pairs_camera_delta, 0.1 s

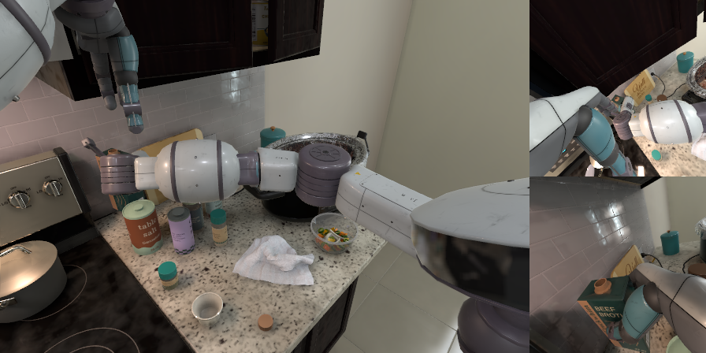R -422 -4 867, -69 32 64, 48 -46 75, 51, tips 21 22 153, 30 93 154, 6 93 154. L -228 -111 483, 0 86 51, 52 44 -73, 119, tips 21 14 152, 30 -130 154, 6 -130 154. Camera 620, 0 -86 -51

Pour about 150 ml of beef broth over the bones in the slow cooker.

R: position x=+12 y=-10 z=-4 rotation rx=+1.0 ry=-0.8 rz=+1.3 grip=-15 thumb thumb_x=+3 thumb_y=+26 thumb_z=-5 index index_x=+0 index_y=-18 index_z=-4 middle middle_x=+0 middle_y=-11 middle_z=-3 | L: position x=+1 y=+0 z=-1 rotation rx=+0.0 ry=+0.0 rz=+0.0
